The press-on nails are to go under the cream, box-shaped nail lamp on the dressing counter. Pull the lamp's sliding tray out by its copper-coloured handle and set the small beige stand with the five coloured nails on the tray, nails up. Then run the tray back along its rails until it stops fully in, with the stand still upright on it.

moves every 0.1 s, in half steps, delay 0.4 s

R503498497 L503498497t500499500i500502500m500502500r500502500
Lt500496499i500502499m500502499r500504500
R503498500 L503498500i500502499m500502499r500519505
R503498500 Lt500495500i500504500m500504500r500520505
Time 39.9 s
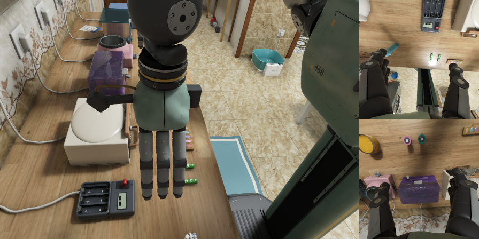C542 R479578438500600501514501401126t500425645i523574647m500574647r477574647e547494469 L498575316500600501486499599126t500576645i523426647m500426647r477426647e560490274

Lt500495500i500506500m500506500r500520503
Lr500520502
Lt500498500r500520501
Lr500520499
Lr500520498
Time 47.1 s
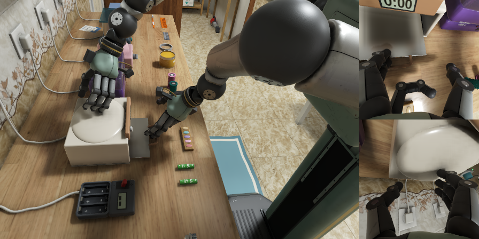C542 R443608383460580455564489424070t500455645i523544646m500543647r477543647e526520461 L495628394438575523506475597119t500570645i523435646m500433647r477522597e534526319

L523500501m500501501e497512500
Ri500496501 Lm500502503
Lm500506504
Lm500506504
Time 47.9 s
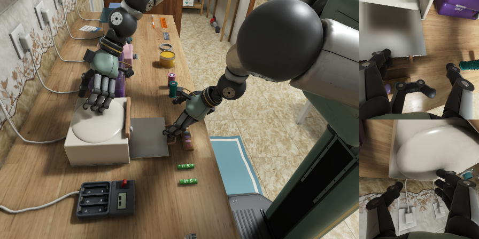C542 R443608383461580455564488424070t500455645i523543647m500543647r477543647e526520461 L506628395439576523505475597117t500570645i523435646m500435647r477522597e534527322

L504480499m500493495
R503512497i500496500 L514474498m500497498
L520472493496496498500m500501500
L524472481488492495500
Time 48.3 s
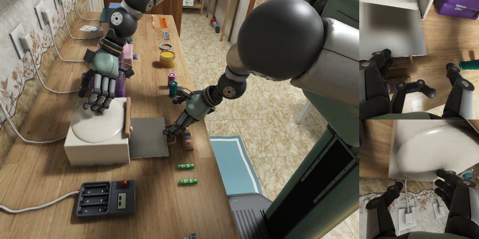C542 R443608383461580455564488424070t500455645i523543647m500543647r477543647e526520461 L505627396439576522505475597116t500570645i523435646m500436648r477522597e534527322

L537484467482488492500m500502501
L549498453481484490500
L547508453479484492500e516480542
L539510460479486492500e524476554
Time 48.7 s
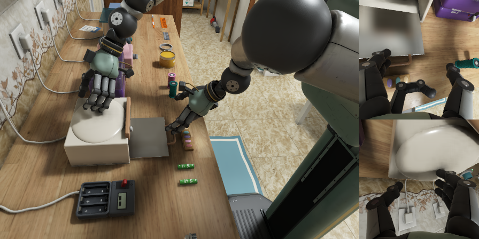C542 R443608383461580455564488424070t500455645i523543646m500543647r477543647e526520461 L509622394439577520503478597119t500570645i523435646m500433646r477522597e536522324

Ri500497501 L530510471483488493500e519484542
L520508480488490495500
L511504488
hold
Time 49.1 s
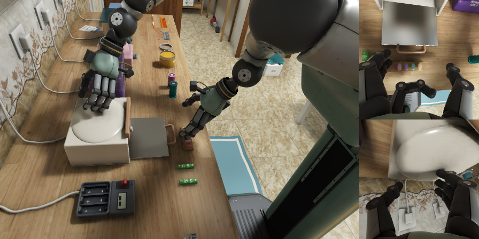C542 R443608383461580455564488424070t500455645i523543646m500543647r477543647e526520461 L518622385443582502492492599118t500570645i523435646m500434646r477522597e539518332

hold
hold
Ri500497502
hold
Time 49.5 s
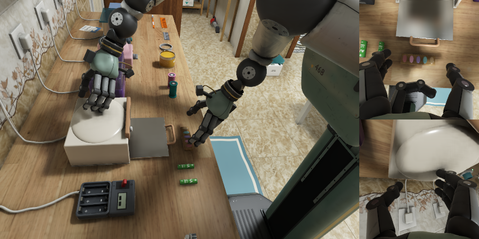C542 R443608383460580455564488424070t500455645i523543646m500543647r477543647e526520461 L522623381446584492486500599118t500570645i523435646m500434646r477522597e540517335

L500500500
hold
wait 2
L493508495
L488518492
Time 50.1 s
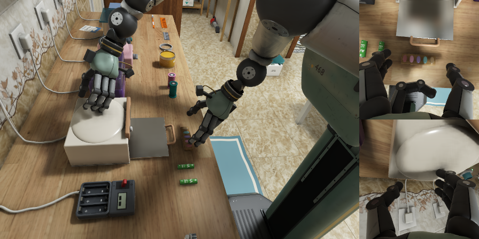C542 R443607383461580455564488424070t500455645i523543647m500543647r477543647e526520461 L522624382446584492486500599118t500570645i523435646m500434646r477522597e540517336

L488528492
Ri500497500 L490534495497498500500
L495532497
R501512499503500503500 L497524497
L497516497
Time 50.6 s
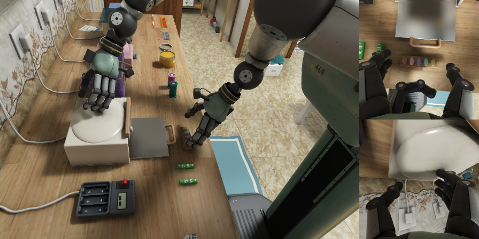C542 R443607383461580455564488424070t500455645i523543647m500543647r477543647e526520461 L520626381446584492486500599118t500570645i523435646m500434646r477522597e540519335

L500510497
L501504499
hold
hold
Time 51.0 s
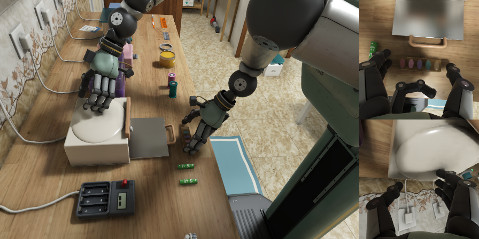C542 R443608383461580454564488424070t500455645i523543646m500543647r477543647e526520461 L518633380446584490485502599118t500570645i523435646m500434646r477522597e539524337

Ri500497501 Lt500491500m500508500
Lt500486500m500513501
Lm500512501
Lt500484498m500511500
Lt500486498m500511499
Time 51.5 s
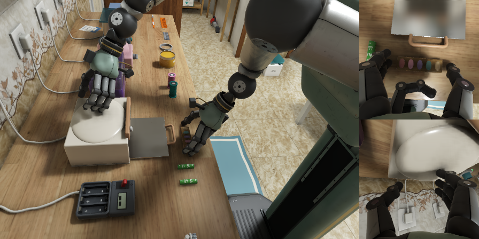C542 R443608383461580454564488424070t500455645i523543646m500543647r477543647e526520461 L518634380446584491485501599114t500568645i523435646m500436646r477522597e539524337

Lt500488499m500513500
Lt500492502
Lt500496504
Lt500493505
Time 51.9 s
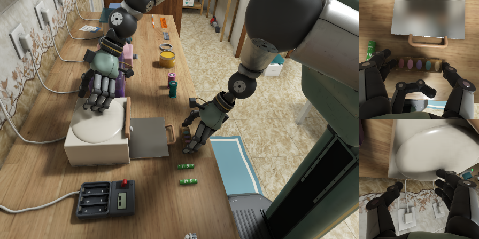C542 R443608383461580454564488424070t500455645i523543646m500543647r477543647e526520461 L518634380446584491485501599096t500557644i523435646m500443646r477522597e539524337

Lt500492505
Lt500495504
Lt500498502
L499502499t500500499
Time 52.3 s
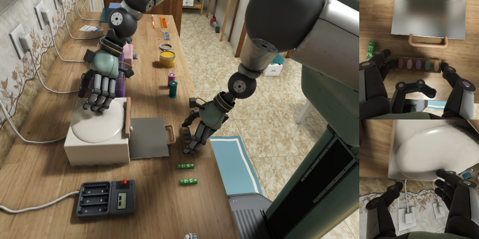C542 R443608383461580454564488424070t500455645i523543646m500543647r477543647e526520461 L518634380446584491485501599095t500557645i523435646m500444646r477522597e539524337

L499494499t500500497
Ri500498502 L497482500t500499494
L489468499t500498493
L476462497t500494494
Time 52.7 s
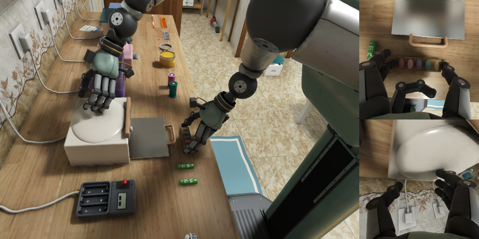C542 R443608383460580454564488424070t500455645i523543646m500543647r477543647e526520461 L518633380446584491485501599096t500559647i523435646m500445646r477522597e539524337

Ri500497501 L456464496t500491498
L441470497t500488504
L431482498
L425492497
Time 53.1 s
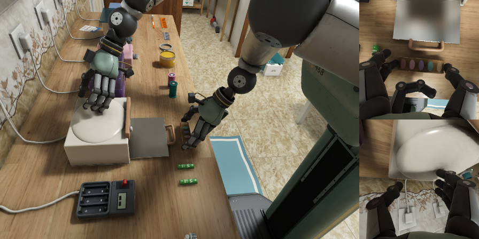C542 R443607383461580454564488424070t500455645i523543647m500543647r477543647e526520461 L515628380446584491485501599096t500562640i523435646m500449646r477522597e539520334

L428498497
L434504498
Ri500497500 L446510497e489528491
L460514498e487536488
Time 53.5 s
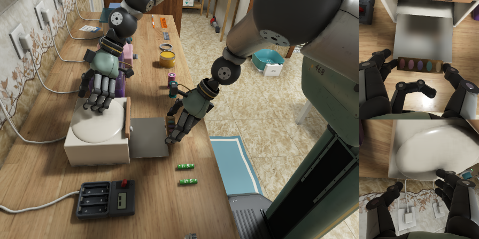C542 R443607383461580454564488424070t500455645i523543647m500543647r477543647e526520461 L501623380446584490485502599095t500559642i523435646m500446646r477522597e538519329

L478516496e491530492
L490514498
L499508499
hold
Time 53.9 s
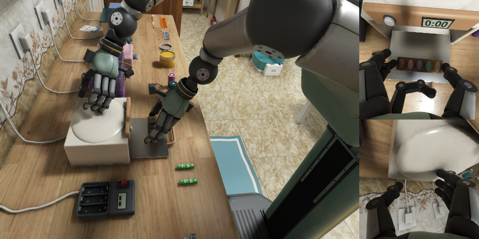C542 R443608383461580454564488424070t500455645i523543647m500543647r477543647e526520461 L489625380446584490485502599095t500558643i523435646m500445646r477522597e536522328

Ri500497501
hold
L501500499
L501506499
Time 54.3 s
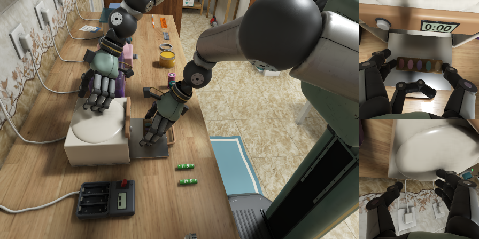C542 R443608383461580454564488424070t500455645i523543646m500543647r477543647e526520461 L487628380446584491485501599095t500558643i523435646m500445646r477522597e535526327

L501512499
L501514499
L501514499e493526495
L501510499e492528491
L500506497e495520494
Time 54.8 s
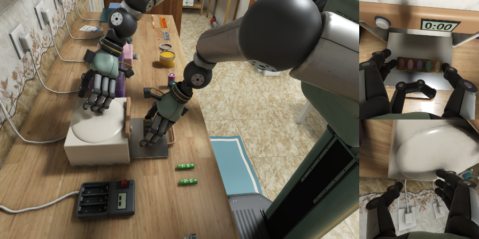C542 R443608383461580454564488424070t500455645i523543646m500543647r477543647e526520461 L487629380446584491485501599095t500558643i523435646m500445646r477522597e535527327

L501502499e497512497
Lt500497503
Lt500494504
Lt500491505
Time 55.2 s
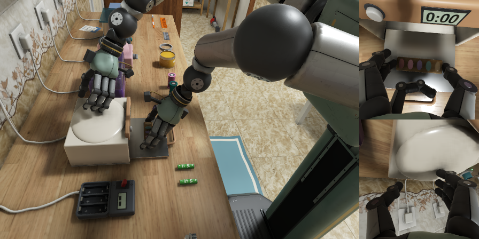C542 R443608383460580454564488424070t500455645i523543646m500543647r477543647e526520461 L487631380446584491485501599095t500558643i523435646m500445646r477522597e534531326

Lt500490505
Lt500499503m500493500
Lt500503501m500492500
Ri500498501 Lt500510498m500491499
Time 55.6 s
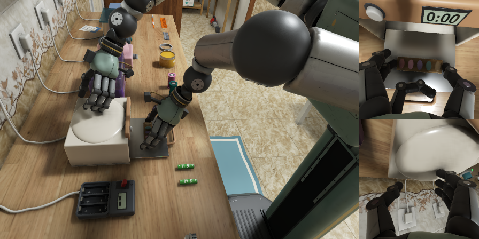C542 R443608383460580454564488424070t500455645i523543646m500543647r477543647e526520461 L487631380446584491485501599096t500559644i523435646m500446646r477522597e534532326

Ri500498502 Lt500517495m500492499
Lt500522492m500496500
Lt500523490m500500501
Lt500519490
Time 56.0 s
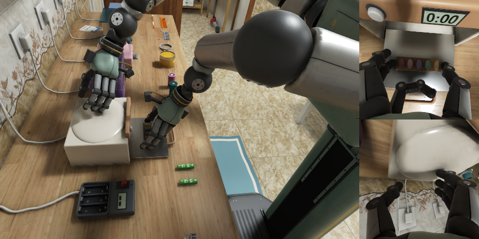C542 R443608383460580454564489424070t500455645i523543646m500543647r477543647e526520461 L487631380446583492485500599103t500560648i523435646m500439646r477522597e534532325

Ri500497501 Lt500502499
R503512497 Lt500489505m500502500
Lt500485507m500501500
Lt500487505
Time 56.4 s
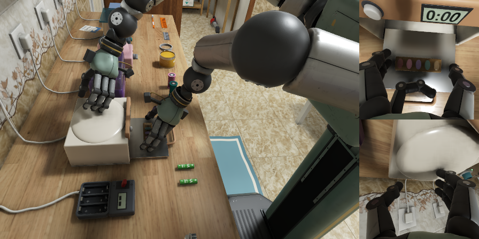C542 R443608383461580454564488424070t500455645i523544647m500543647r477543647e526520461 L487632380446584491485501599126t500579641i523435646m500434646r477522597e534532326

Ri500497500 Lt500492503m500499500
Lt500495502
L501498499t500497502
L507488499t500500502
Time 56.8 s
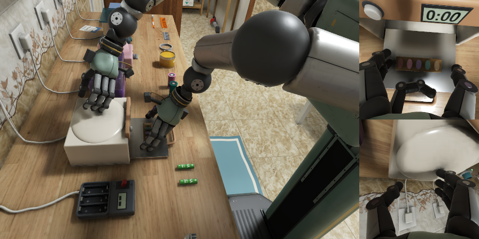C542 R443607383461580454564488424070t500455645i523543647m500543647r477543647e526520461 L487632380446584491485501599122t500576642i523435646m500436646r477522597e534532326

L513478499t500500502
L524472503503502500500t500501500
L538472509507506502500t500499499m500499500
L550470520510508505500t500498499
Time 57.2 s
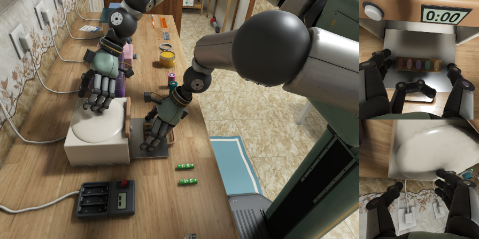C542 R443608383461580454564488424070t500455645i523543646m500543647r477543647e526520461 L487631380446584491485501599118t500571645i523435646m500435646r477522597e534531326

L562470530512508505500
L569476541512508505500
L568484546514510506500
L563498543514510506500
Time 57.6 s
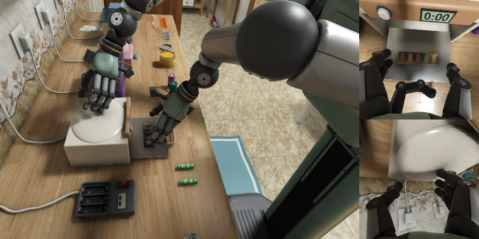C542 R443608383461580454564488424070t500455645i523543646m500543647r477543647e526520461 L493625382445583495488498599119t500571645i523435646m500435646r477522597e534527323

L555512537514510504500
L535526525514510504500
L519532512512508505500
Ri500496501 L511528503510508505500
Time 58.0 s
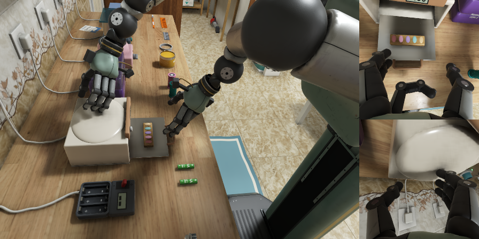C542 R443608383460580454564488424070t500455645i523543646m500543647r477543647e526520461 L508621391441580508495487599118t500570645i523435646m500434646r477522597e535525327

L504520499507506502500
L495508497504502502500
L483502496
L473500494
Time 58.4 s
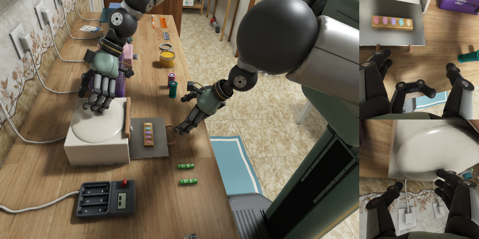C542 R443608383460580454564488424070t500455645i523543646m500543647r477543647e526520461 L514626397439577519502478597118t500570645i523435646m500434646r477522597e534530327

L466500492
L458498492
L448498490500502500500
Ri500497501 L441498488m500500501
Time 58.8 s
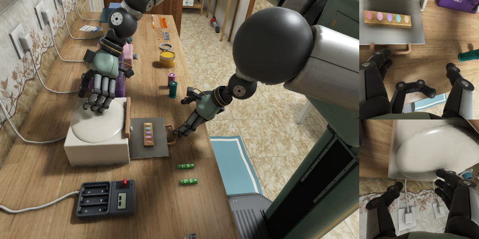C542 R443608383460580454564488424070t500455645i523543646m500543647r477543647e526520461 L513628397438576522504476597118t500570645i523435646m500434646r477522597e534531325

L441498488
L441498488
L441500488
Ri500498501 L448500490
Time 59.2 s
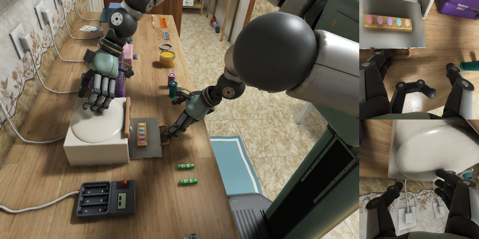C542 R443608383460580454564489424070t500455645i523542647m500543647r477543647e526520461 L504628395439576522504476597118t500570645i523435646m500434646r477522597e533531320

L455498492m500499499
L464498492
L471498491e500496497
L479498495m500500499e500498497
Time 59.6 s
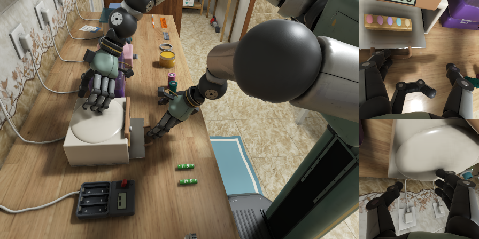C542 R442607383460580454564488424070t500455645i523542647m500543647r477543647e526520461 L492628393439576522504476597118t500570645i523435646m500434647r477522597e532532315

L487498498m500499499e500500497
hold
Lm500499500
L497498497m500499501
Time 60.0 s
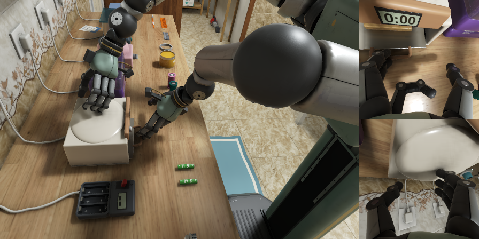C542 R442607383460580454564488424070t500455645i523543647m500543647r477543647e526520461 L483628392439576522504476597117t500570645i523435646m500435646r477522597e532532314

Ri500498500 Lm500502502
Lm500503503
L495498497m500503503
L492498497
Ri500499501 L492498497m500502500
L492498497m500501498
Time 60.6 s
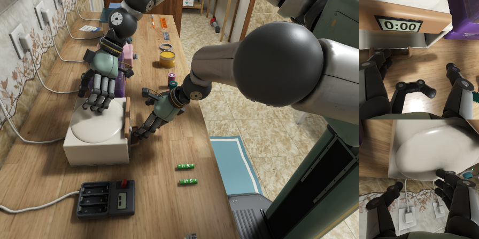C542 R442608383460580454564489424070t500455645i523543647m500543647r477543647e526520461 L483628392439576522504475597118t500570645i523435646m500434647r477522597e532532314

Lm500495496
Ri500500501 Lm500494495
hold
Ri500500501 Lm500495498
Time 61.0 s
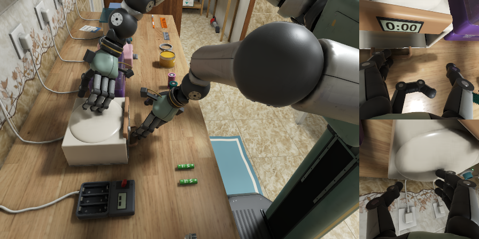C542 R442608383460580455564489424070t500455645i523542646m500543647r477543647e526520461 L481628392439576522504476597116t500570645i523435646m500436648r477522597e532532314

R504508499t500499500i500501501m500502500r500502500 L502496496m500496500
R506496500t500495500i500506501m500505500r500505500 L511488498m500503503
R508482500t500492500i500510500m500508500r500508500 L521478500m500507504
R510456502t500489500i500514500m500510500r500510500 L537464502m500507504
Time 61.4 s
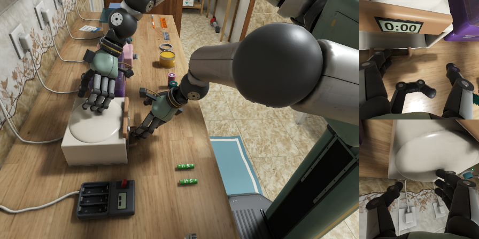C542 R442608383460580454564489424070t500455645i523542647m500543647r477543647e526520461 L481629392439576522504475597119t500570645i523435646m500433644r477522597e532532314

R514436506t500488500i500512499m500511500r500511500 L549452504m500502502
R519426512t500488500i500510499m500512500r500512500 L552442504m500498499
R522426518t500488501i500509500m500512500r500512500 L554438506
R520434520t500487500i500510500m500511500r500511500 L545444505
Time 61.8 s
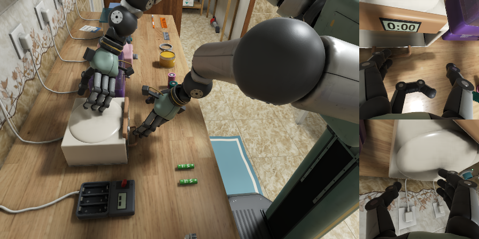C542 R443605384460580455564489424080t500450645i523550647m500549647r477549647e527519462 L484626392439576522504475597116t500570645i523435646m500436647r477522597e533530313

R517446517t500487500i500510500m500511500r500511500 L535454503m500498499
R513462512t500490500i500509500m500509500r500509500 L525464501
R511472506 L520474501m500499500
R507484502i500502500 L510486499
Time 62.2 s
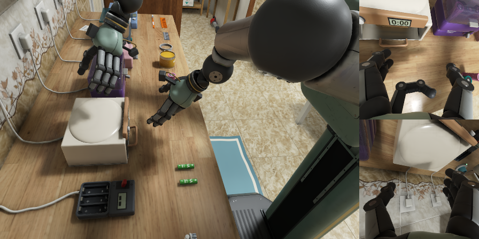C542 R446590387459580455564490424109t500436645i523564647m500563647r477563647e532511466 L495613393439576522505475597116t500570645i523435646m500436647r477522597e534522313

L504494499
hold
hold
hold
